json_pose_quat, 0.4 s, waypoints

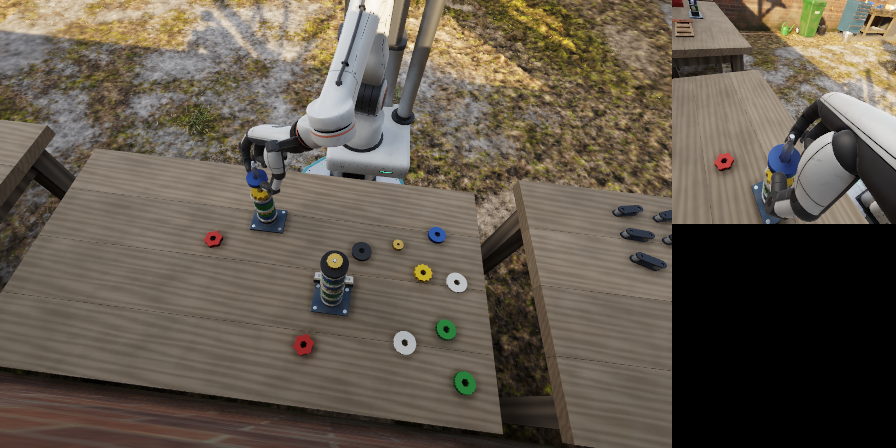R 459 -252 206, 30 -30 -91, -70 -71 0, 28, tips 23 33 157, 23 101 160, 9 64 89, -14 61 79, -31 59 73. Base. Camera 922 -24 853, -49 -2 -87, -11 99 4
{"arm": {"position": [0.459, -0.252, 0.206], "rotation": [0.083, 0.903, -0.371, 0.200], "gripper": 0.028, "thumb": [0.023, 0.033, 0.157], "index": [0.023, 0.101, 0.160], "middle": [0.009, 0.064, 0.089], "ring": [-0.014, 0.061, 0.079], "little": [-0.031, 0.059, 0.073]}, "base": [0.000, 0.000, 0.000]}

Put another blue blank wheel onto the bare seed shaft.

{"arm": {"position": [0.459, -0.252, 0.163], "rotation": [0.082, 0.904, -0.370, 0.200], "gripper": 0.013, "thumb": [0.024, 0.041, 0.155], "index": [0.024, 0.093, 0.158], "ring": [-0.015, 0.060, 0.079], "little": [-0.030, 0.059, 0.073]}}
